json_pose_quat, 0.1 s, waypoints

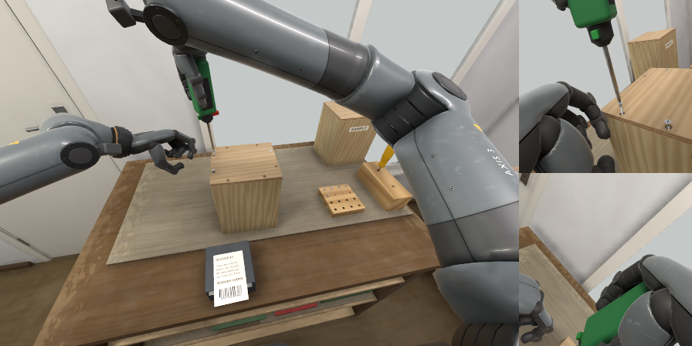R 565 69 413, 3 -2 -100, 96 29 2, 35, tips 10 21 123, 26 70 124, 6 74 124, -15 75 121. L 539 125 253, -2 -46 -89, -82 52 -25, 8, tips 17 -30 107, 25 -64 109, 6 -44 75, -13 -40 66. Base. Head -8 43. Camera 132 -11 574, 73 -10 -68, -14 -99 0
{"right": {"position": [0.565, 0.069, 0.413], "rotation": [0.018, 0.596, 0.803, 0.001], "gripper": 0.035, "thumb": [0.010, 0.021, 0.123], "index": [0.026, 0.070, 0.124], "middle": [0.006, 0.074, 0.124], "ring": [-0.015, 0.075, 0.121]}, "left": {"position": [0.539, 0.125, 0.253], "rotation": [0.119, 0.443, -0.864, 0.207], "gripper": 0.008, "thumb": [0.017, -0.030, 0.107], "index": [0.025, -0.064, 0.109], "middle": [0.006, -0.044, 0.075], "ring": [-0.013, -0.040, 0.066]}, "base": [0.000, 0.000, 0.000], "head": [-0.137, 0.749]}

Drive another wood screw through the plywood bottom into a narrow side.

{"right": {"position": [0.565, 0.068, 0.412], "rotation": [0.018, 0.596, 0.803, -0.007], "gripper": 0.021, "thumb": [0.019, 0.067, 0.102], "index": [0.024, 0.044, 0.115], "middle": [0.006, 0.058, 0.119], "ring": [-0.014, 0.067, 0.119]}, "left": {"position": [0.539, 0.126, 0.253], "rotation": [0.120, 0.445, -0.862, 0.210], "gripper": 0.009, "thumb": [0.017, -0.029, 0.108], "index": [0.026, -0.064, 0.109], "middle": [0.006, -0.043, 0.074]}, "head": [-0.137, 0.744]}
